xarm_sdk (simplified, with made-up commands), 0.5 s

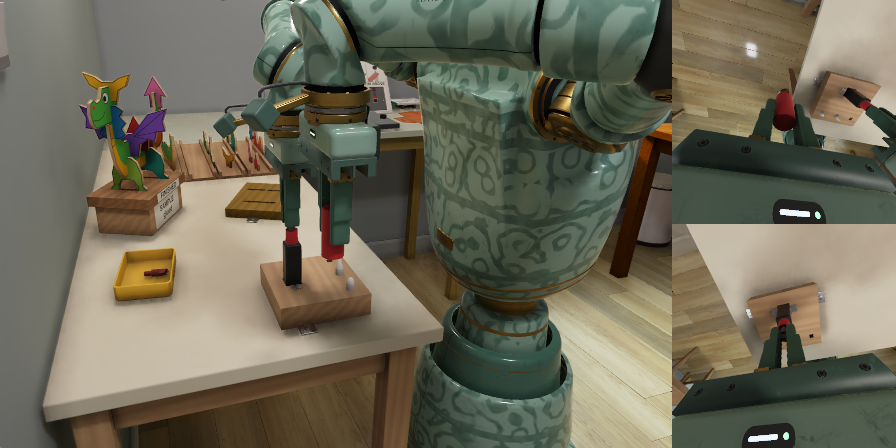R 473 96 143, 0 1 -100, 3 -100 -1, 9. L 464 275 198, -1 0 -100, 3 -100 0, 25. Base. Camera 626 780 426, -29 -88 -39, -95 30 2
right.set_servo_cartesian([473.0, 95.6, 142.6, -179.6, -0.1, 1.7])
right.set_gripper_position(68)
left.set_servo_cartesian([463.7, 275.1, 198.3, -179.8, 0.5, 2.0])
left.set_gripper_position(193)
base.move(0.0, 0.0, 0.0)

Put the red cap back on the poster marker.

right.set_servo_cartesian([473.4, 96.0, 130.0, -179.5, -0.2, 1.7])
right.set_gripper_position(0)
left.set_servo_cartesian([463.7, 275.0, 198.3, -179.8, 0.5, 2.0])
left.set_gripper_position(0)
base.move(0.3, -0.1, 0.0)
